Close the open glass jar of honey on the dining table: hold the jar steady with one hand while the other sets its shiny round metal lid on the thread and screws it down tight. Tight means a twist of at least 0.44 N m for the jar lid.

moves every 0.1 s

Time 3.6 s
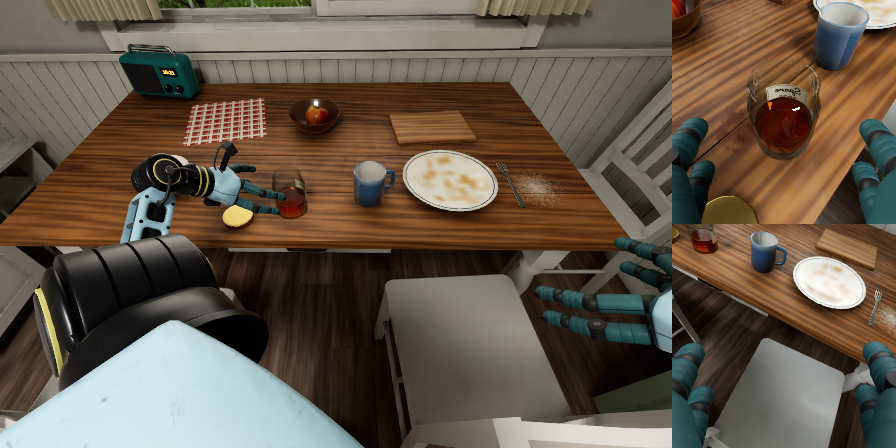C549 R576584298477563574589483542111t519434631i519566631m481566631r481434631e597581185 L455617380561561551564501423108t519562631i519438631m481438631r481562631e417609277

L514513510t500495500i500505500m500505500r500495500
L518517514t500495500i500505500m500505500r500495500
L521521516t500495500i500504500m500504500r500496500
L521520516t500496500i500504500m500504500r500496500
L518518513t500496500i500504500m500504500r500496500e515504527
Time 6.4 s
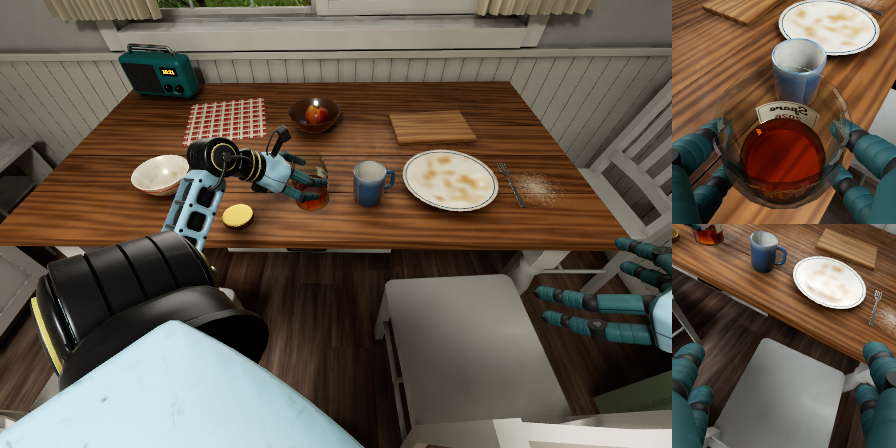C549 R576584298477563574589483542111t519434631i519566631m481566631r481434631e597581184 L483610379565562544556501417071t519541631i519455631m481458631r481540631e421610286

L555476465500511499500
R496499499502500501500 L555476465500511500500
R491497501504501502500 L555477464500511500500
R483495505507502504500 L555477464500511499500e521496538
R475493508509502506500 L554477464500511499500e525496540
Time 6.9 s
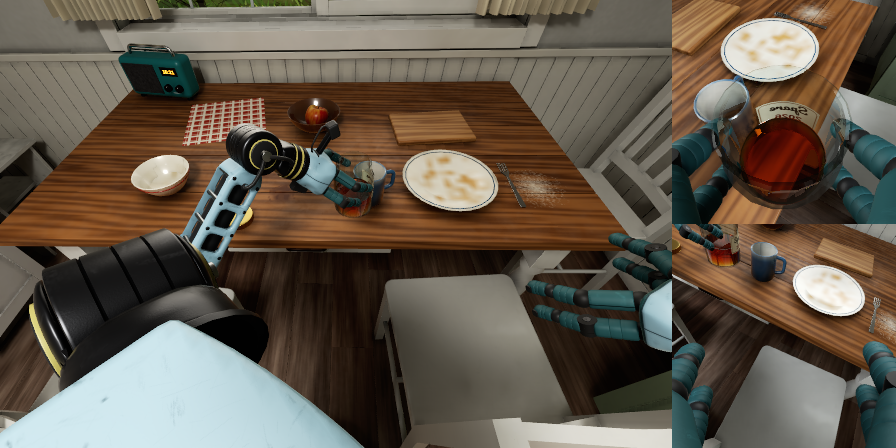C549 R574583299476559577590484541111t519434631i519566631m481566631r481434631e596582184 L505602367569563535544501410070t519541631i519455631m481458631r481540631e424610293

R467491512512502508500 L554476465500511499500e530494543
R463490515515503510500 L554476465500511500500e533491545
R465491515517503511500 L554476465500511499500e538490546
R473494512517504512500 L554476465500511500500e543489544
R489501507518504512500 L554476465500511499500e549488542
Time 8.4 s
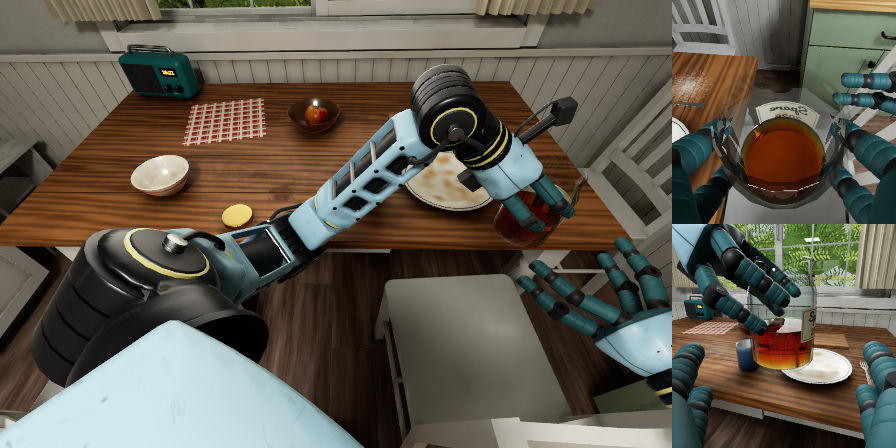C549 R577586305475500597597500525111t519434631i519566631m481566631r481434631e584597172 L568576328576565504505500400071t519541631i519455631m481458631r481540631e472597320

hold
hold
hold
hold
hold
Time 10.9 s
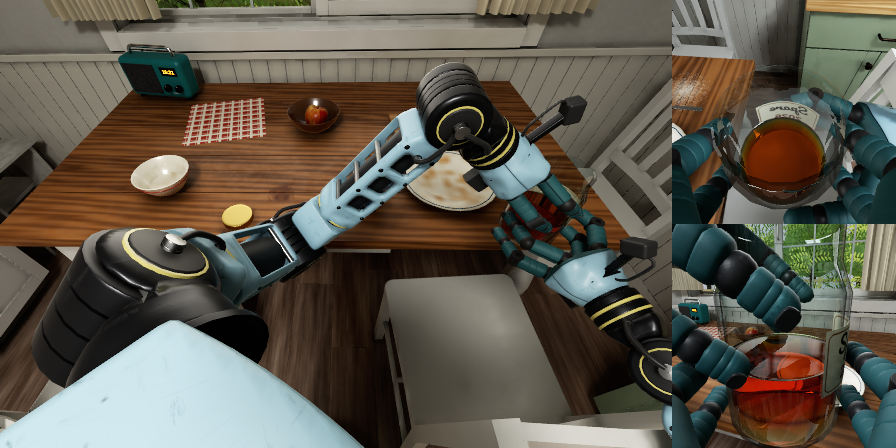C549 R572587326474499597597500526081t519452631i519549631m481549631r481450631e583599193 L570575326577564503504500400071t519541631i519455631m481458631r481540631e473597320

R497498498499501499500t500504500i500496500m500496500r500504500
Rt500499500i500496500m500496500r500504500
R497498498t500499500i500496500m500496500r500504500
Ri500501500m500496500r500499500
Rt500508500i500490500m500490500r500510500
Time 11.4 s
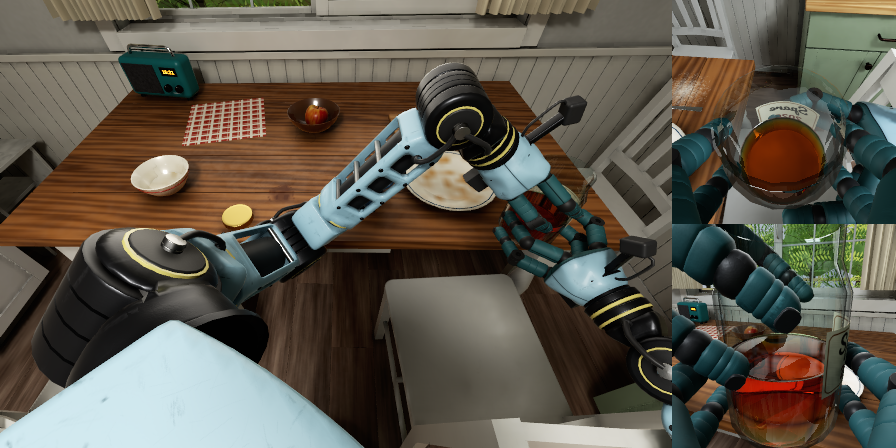C549 R572587326475499597597500525079t519452631i519547631m481546631r481452631e583599193 L570575326577564503503500400071t519541631i519455631m481458631r481540631e473597320

Rt500522498i500469496m500469496r500532496
Rt500535494i500451487m500452487r500551487 Li501552484m501551482r501450481
Rt500536493i500447484m500448484r500553484 Li501551484m501551482r501450481
Rm500448483 L498499499t500482498i501528497m501528496r501472495
Lt500499500i500499500m500500501r500500499
Lt500502500i500498500m500498500r500502500
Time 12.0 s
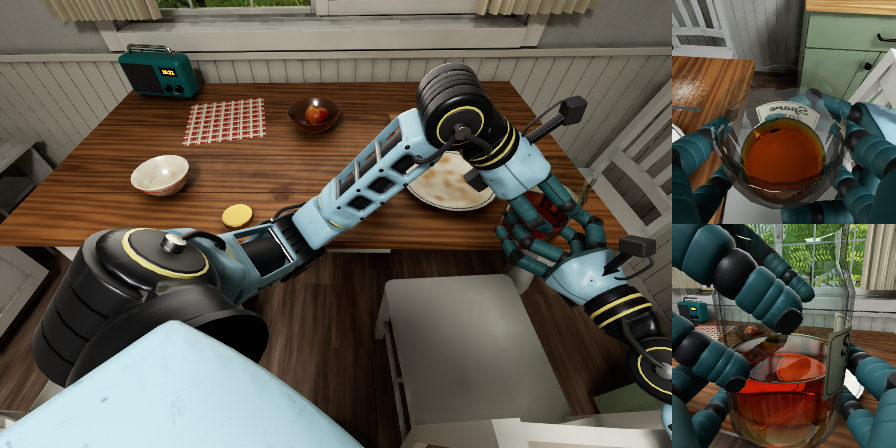C549 R572587326475499597597500525072t519455631i519544631m481544631r481456631e583599194 L570575326577564503503500400071t519542631i519454631m481458631r481540631e473597320

L497499498t500504500i500496500m500496500r500504500
Lt500511500i500490500m500490499r500511500
Lt500514500i500486500m500488500r500515500
L498500498t500510500i500492500m500491500r500511500
L497499498t499503500i500500499m500496500r500505500
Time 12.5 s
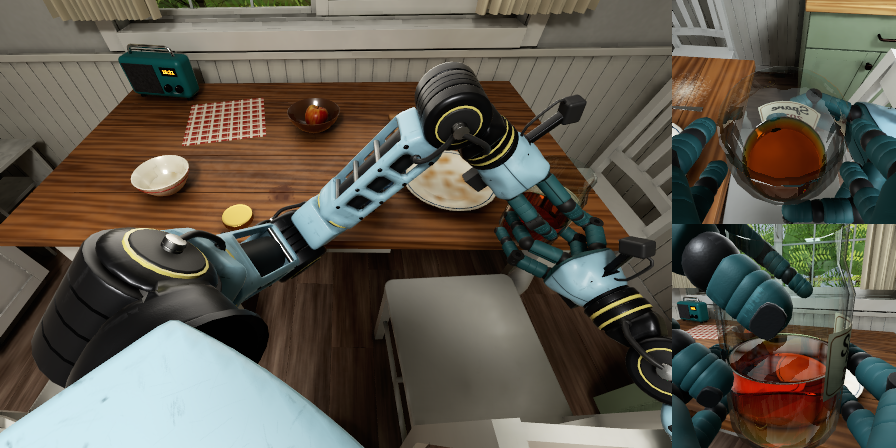C549 R572587326475499597597500525072t519455631i519544631m481544631r481456631e583599193 L570575326577564503504500400099t519556631i519441631m481446631r481555631e473597320

L493495498i500504500
L488490498500500499500t500498500
L481483498t500499500
L474478497500500498500
L469476499500499501500
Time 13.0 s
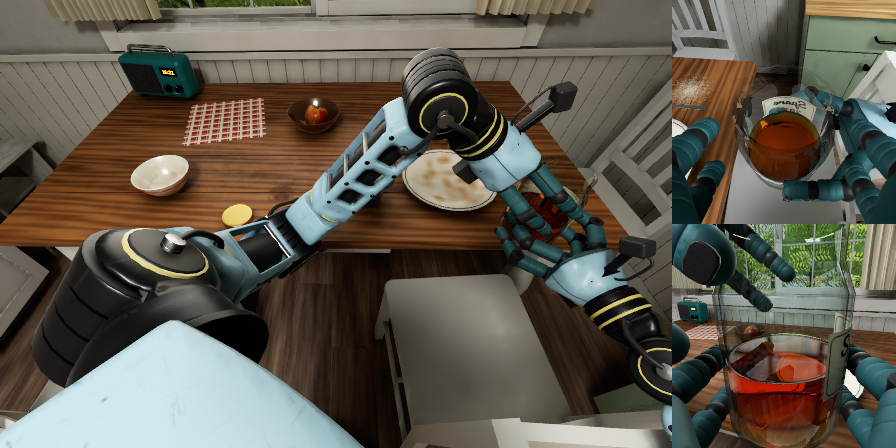C549 R572587326475499597597500525072t519455631i519544631m481544631r481456631e583599193 L564570326578563503504500400095t519555631i519445631m481445631r481555631e471596321

L467477503500497505500e499480516
L468483509499493512500e497467525
L470490515498490519500e495456530
L471497521497487526500e496446531
L472502525497485531500e497441528
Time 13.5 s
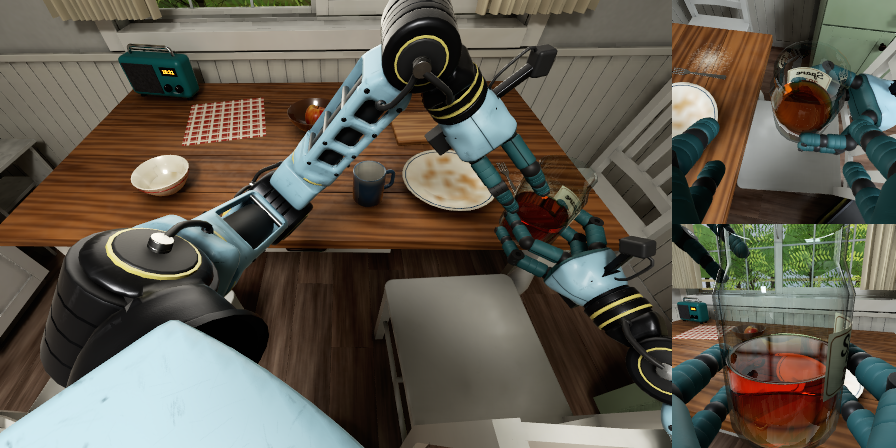C549 R572587326475499597597500525072t519455631i519544631m481544631r481456631e583599193 L552565331564576510514501401094t519555631i519445631m481445631r481555631e468583331

L472506528497483534500e502440522
L473508529497482535500e503438517
L473508529498483535500e504434512
Re497500514 L472509529498483534500e504431507
L468510529497483531500e504437501
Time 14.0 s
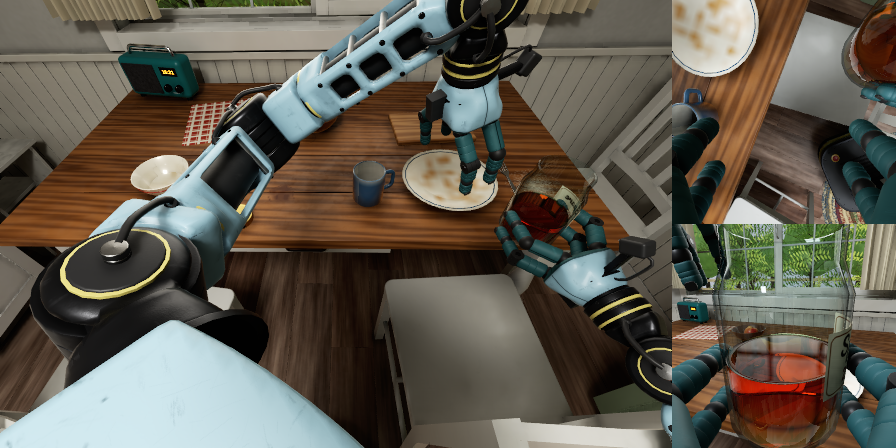C549 R572587326475499597597500525072t519455631i519544631m481544631r481456631e583599193 L541569344515597517534511407094t519555631i519445631m481445631r481555631e464556339

Re494503515 L464512528497483526500e502453499
L458516526498485519500e495469498
L453521522498488511500e483479499
L447526518498490505500e472488499
L444529516498492501500e465497498
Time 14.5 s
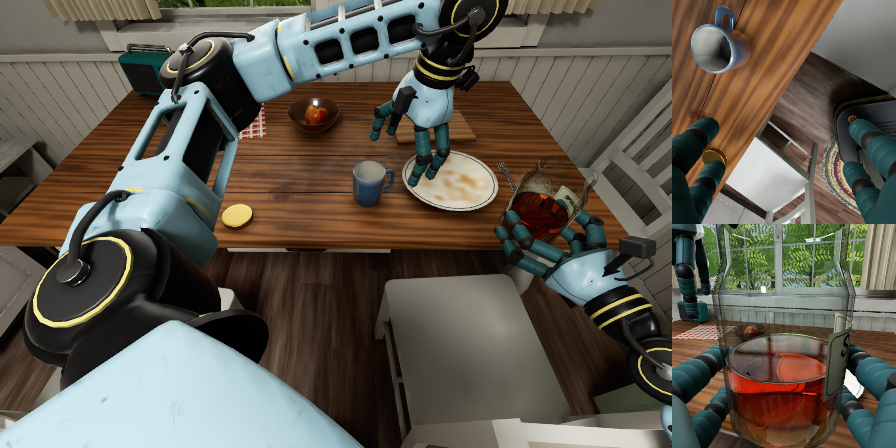C549 R572587326475499597597500525072t519455631i519544631m481544631r481456631e583600193 L523577356486598514549519415094t519555631i519445631m481445631r481555631e451541339

L442531514498492498500
L441532514498493497500
L441532514498493497500
L440531514498493497500
L440531514498492497500
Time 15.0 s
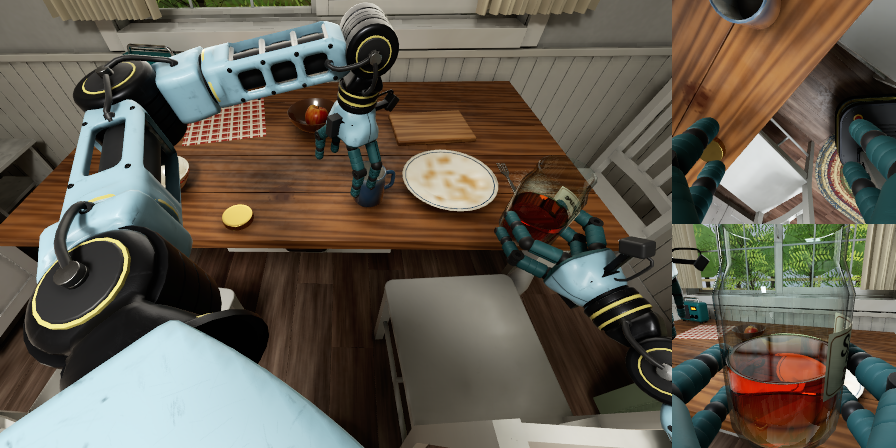C549 R572587326475499597597500525072t519455631i519544631m481544631r481456631e583600193 L499590363488599509558515420094t519555631i519445631m481445631r481555631e427547334

L440531514498492497500
L440531514498492497500
L440531514498493497500
L440531514499493497500
L440531514499493497500
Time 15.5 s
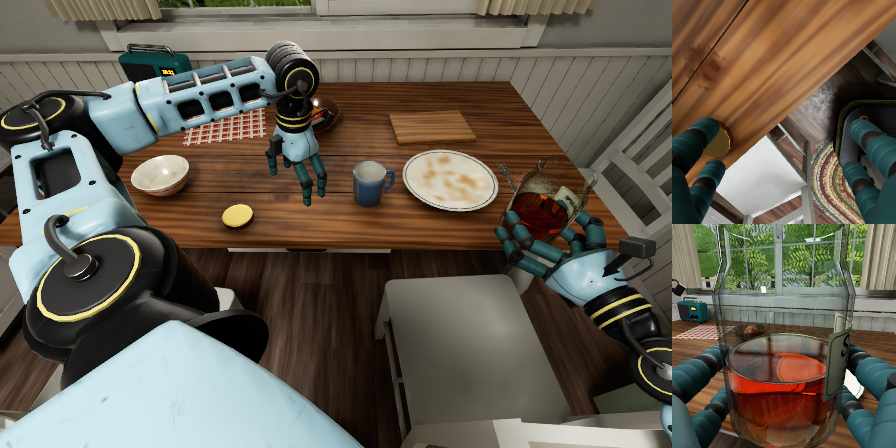C549 R572587326475499597597500525072t519455631i519544631m481544631r481456631e583600193 L474604371492600505568509427094t519555631i519445631m481445631r481555631e409552323

L440531514499492497500
L440531514499492497500
L440531514499492497500
L440531514499493497500
L444529513499493497500e506503506
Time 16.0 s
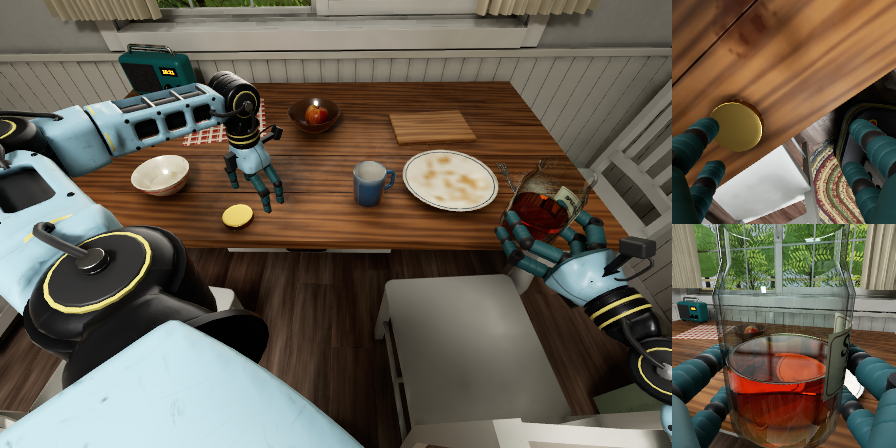C549 R572587326475499597597500525072t519455631i519544631m481544631r481456631e583600193 L450617378497600502576504435094t519555631i519445631m481445631r481555631e400552313

L449526512499494497500e509505510
L459521509499495498500
L470515506500496499500
L481509503
L490505500
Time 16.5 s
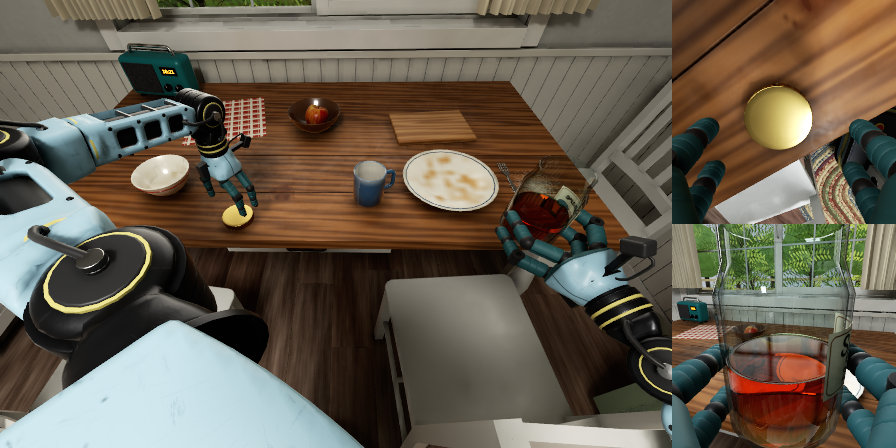C549 R572587326475499597597500525072t519455631i519544631m481544631r481456631e583600193 L434626383499600500580500440094t519555631i519445631m481445631r481555631e398553311

hold
L498500498
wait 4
L500500497
L500500497500500499500
hold
hold
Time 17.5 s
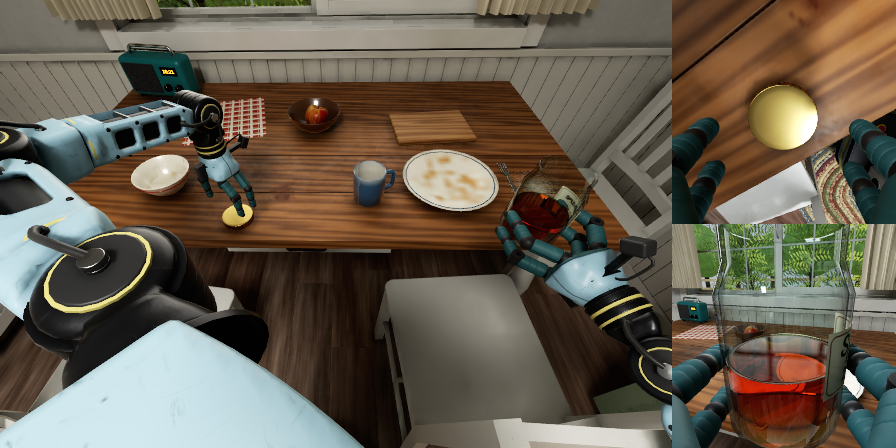C549 R572587326475499597597500525072t519455631i519544631m481544631r481456631e583600193 L433626383500600500580501440094t519555631i519445631m481445631r481555631e398553310

hold
L499504497t500494500i500504500m500504500r500495500
L499508497
L499516498t500494500i500504500m500504500
L499523499t500494500i500504500m500504500r500495500
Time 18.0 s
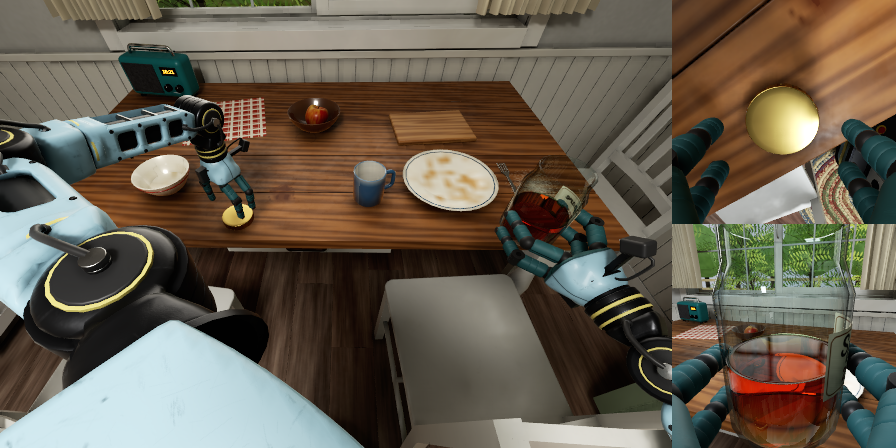C549 R572587326475499597597500525072t519455631i519544631m481544631r481456631e583600193 L433629383500600500580500440085t519549631i519448631m481449631r481551631e398553311

L499529499t500494500i500504500m500504500r500495500
L499530499t500494500i500504500m500504500r500495500
L499527498t500494500i500504500m500504500r500495500
L499522497t500494500i500504500m500504500r500495500
L499515497t500494500i500504500m500504500r500495500
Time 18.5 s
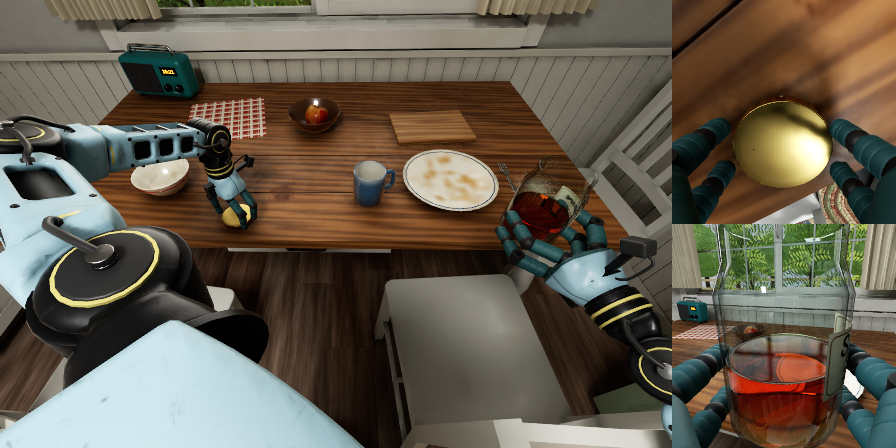C549 R572587326475499597597500525072t519455631i519544631m481544631r481456631e583600193 L433641383500600500580500440070t519540631i519454631m481454631r481544631e401553315

L499509497t500495500i500505500m500504500r500495500
L500504498t500495500m500504500r500495500
Lt500500501i500505500m500499500r500495500
Lt500501500i500499500m500499500r500495500
Li500499500r500495500
Lt500492499i500511500m500511500r500490499
L499499497500499500500t500479496i500532495m500532495r500470493
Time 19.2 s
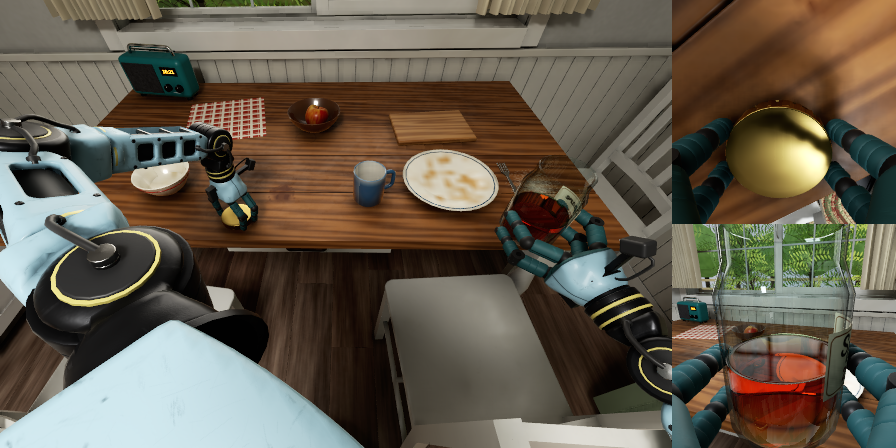C549 R572587326475499597597500525072t519455631i519544631m481544631r481456631e583600193 L433642383500600500580500440066t519538631i519456631m481454631r481538631e402553316

L498494497500496500500t500468490i500549484m500550485r500454482
L499487497500493500500t500467489i500552481m500552482r500451479
L502478495500487500500
L507471493500483500500
L516466490500479500500
